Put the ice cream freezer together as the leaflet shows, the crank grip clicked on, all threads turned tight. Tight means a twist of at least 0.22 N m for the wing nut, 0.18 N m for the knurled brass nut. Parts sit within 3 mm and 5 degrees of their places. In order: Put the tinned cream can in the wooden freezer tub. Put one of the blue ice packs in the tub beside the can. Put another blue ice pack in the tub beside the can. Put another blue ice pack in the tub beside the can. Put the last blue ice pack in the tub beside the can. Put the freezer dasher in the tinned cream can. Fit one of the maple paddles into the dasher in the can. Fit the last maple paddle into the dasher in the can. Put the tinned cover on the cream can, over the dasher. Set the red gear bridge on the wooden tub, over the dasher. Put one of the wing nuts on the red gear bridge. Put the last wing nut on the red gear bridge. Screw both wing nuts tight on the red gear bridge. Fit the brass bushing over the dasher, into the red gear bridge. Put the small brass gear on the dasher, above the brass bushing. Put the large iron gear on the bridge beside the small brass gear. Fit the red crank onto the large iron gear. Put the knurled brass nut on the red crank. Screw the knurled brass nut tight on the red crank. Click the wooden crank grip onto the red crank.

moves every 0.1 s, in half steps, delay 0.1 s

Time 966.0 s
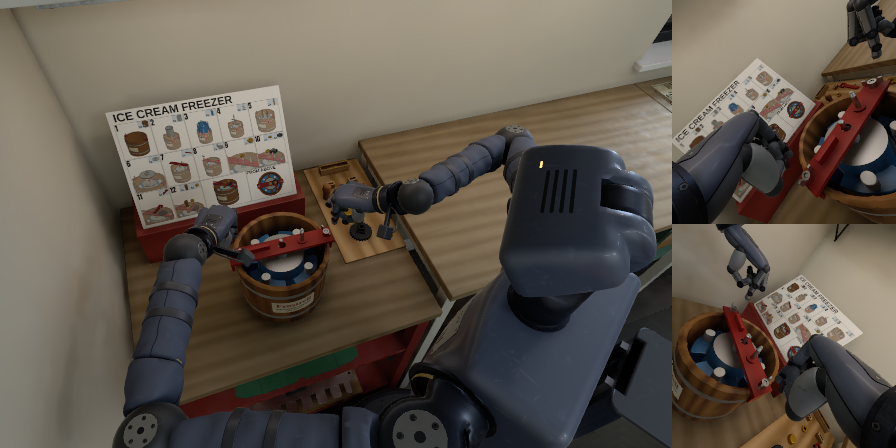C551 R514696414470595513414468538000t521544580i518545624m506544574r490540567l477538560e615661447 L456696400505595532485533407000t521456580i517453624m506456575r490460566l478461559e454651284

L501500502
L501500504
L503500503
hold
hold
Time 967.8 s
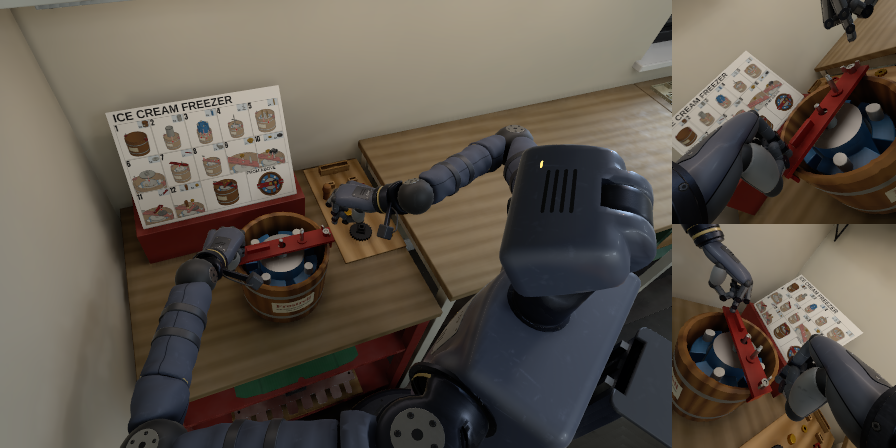C551 R514696414470595513414467538000t521544580i518545624m506544574r490540567l477538560e615661447 L459708394505595532485533407000t521456580i517451625m506456575r490460566l478461559e455656279

L472498486
L470498498
L472500505
L480500504i500501500
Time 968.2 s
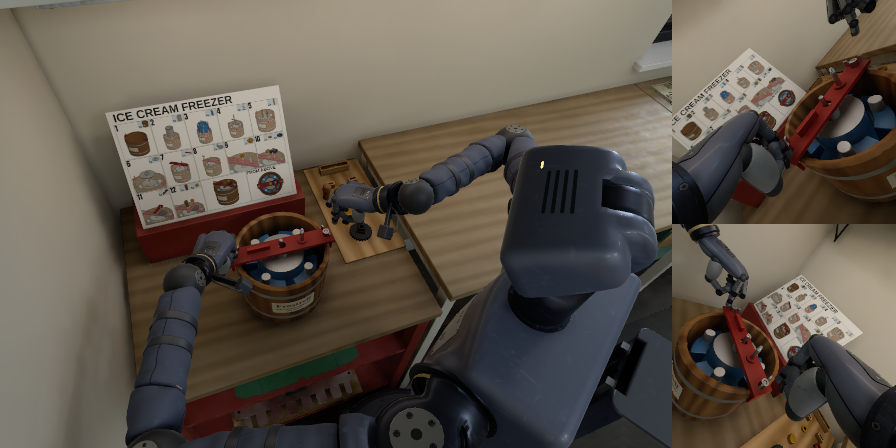C551 R514696414470595513414467538000t521544580i518545624m506544574r490540567l477538560e615661447 L455708392506595532485533407000t521456580i518453624m506456575r490460566l478461559e455657277

L484500503i499499500
hold
hold
L495494497i499497501e497488499
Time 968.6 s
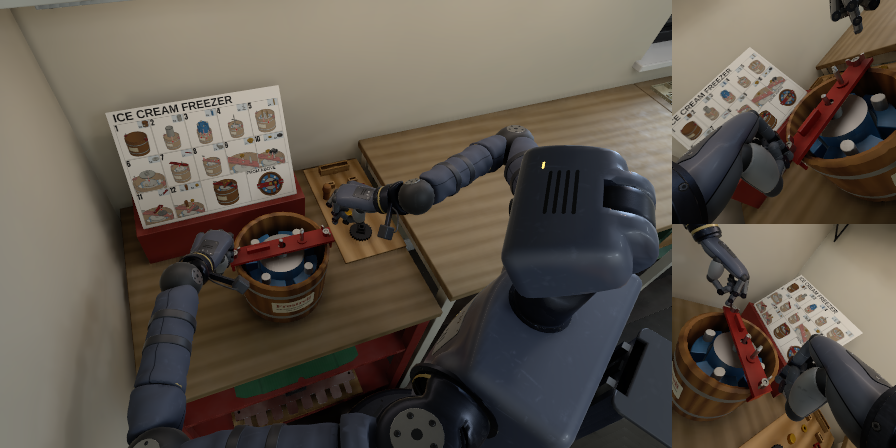C551 R514696414470595513414467538000t521544580i518545624m506544574r490540567l477538560e615661447 L454708393506595532485532407000t521456580i518456623m506456575r490460566l478461559e455658278

L503484495
L504464499i499497501
L503450501
L503448501i500500501
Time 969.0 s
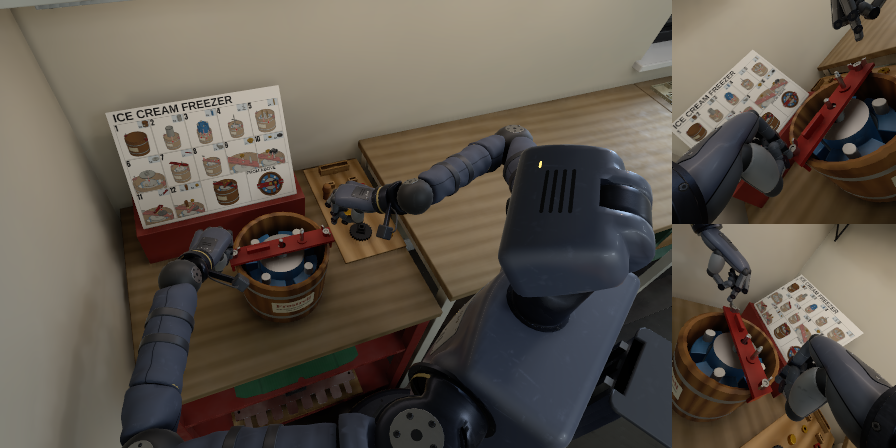C551 R514696414470595513414468538000t521544580i518545624m506544574r490540567l477538560e615661447 L454701392505595532485533407000t521456580i517453624m506456575r490460566l478461559e454653276

L502460499i500501500
L500478500i500499500
Li500499500
hold
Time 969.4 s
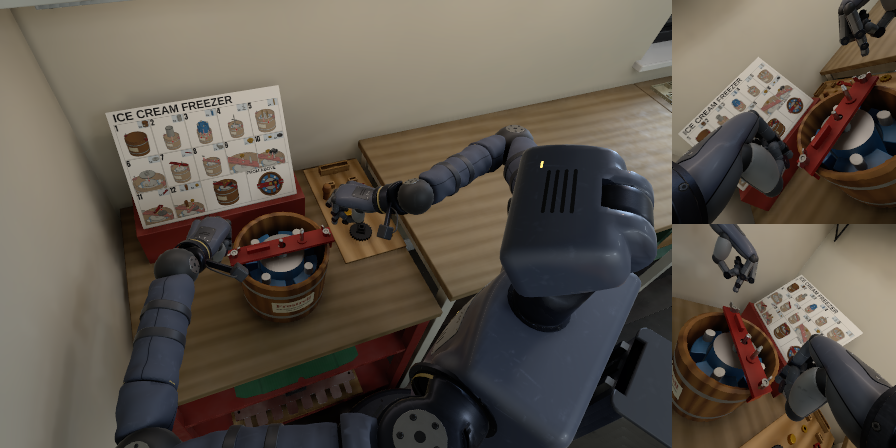C551 R514696414470595513414467538000t521544580i518545624m506544574r490540567l477538560e615661447 L454696392505595532485533407000t521456580i518454624m506456575r490460566l478461559e454651276

L500500500i500498501
hold
Lt500498505i499490503m500501504
Lt498508529i499476505m499497520
Lt496532543i502457503m499476542
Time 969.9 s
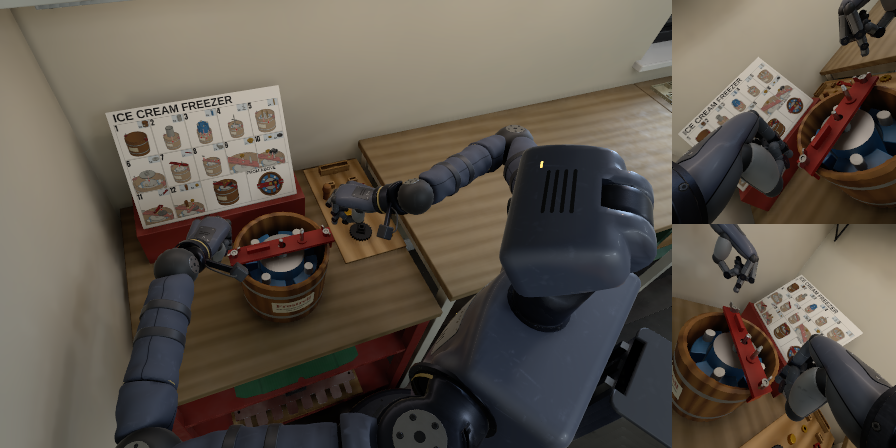C551 R514696414470595513414467538000t521544580i518545624m506544574r490540567l477538560e615661447 L454696392505595532485533407000t521456581i517451625m506456575r490460566l478461559e454651276

Lt495550536i504456499m500452544l501500500
Lt496548515m501443528
Lt498526501i504485497
Lt499512497i504491497m501480500
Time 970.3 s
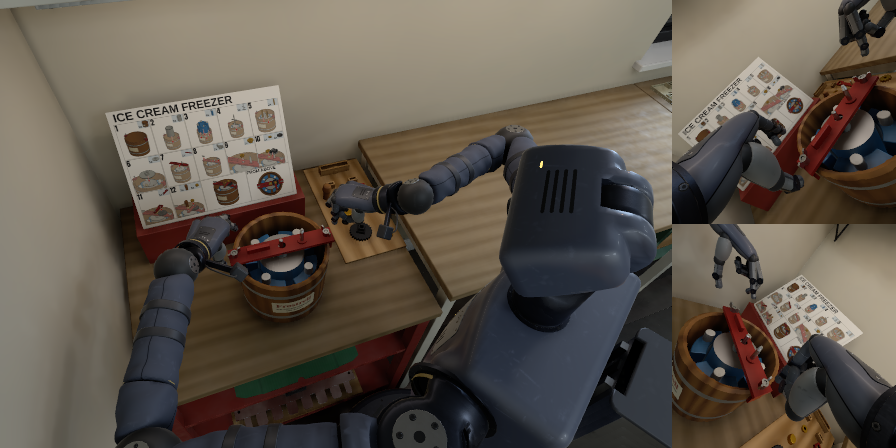C551 R514696414470595513414467538000t521544580i518545624m506544574r490540567l477538560e615661447 L454696392505595532485533407086t516505625i521401626m505406626r490460566l478461559e454651276

Li503494498
hold
hold
Li500497499
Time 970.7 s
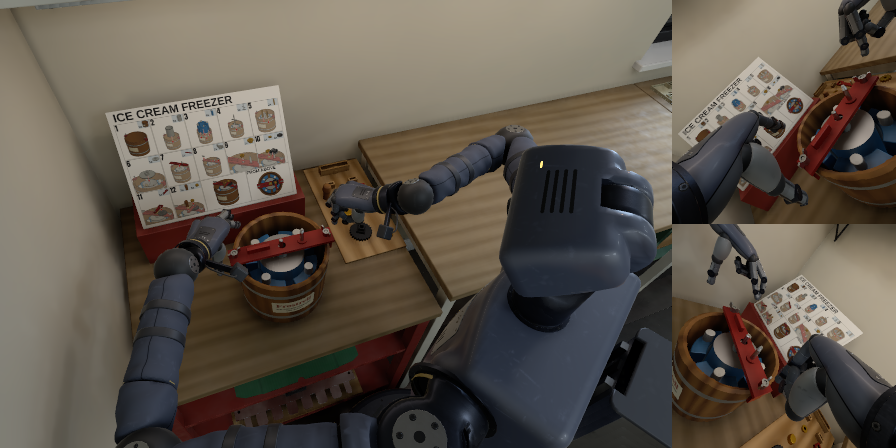C551 R514696414470595513414467538000t521544580i518545624m506544574r490540567l477538560e615661447 L454696392505595532485533407096t515512623i524396625m506394625r490460566l479461559e454651276

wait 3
Rt500501503i499507502m500500502
Rt499495524i499524505m499503517
Rt496474542i501543505m499522541l501500500
Rt493450538i506552499m500544545
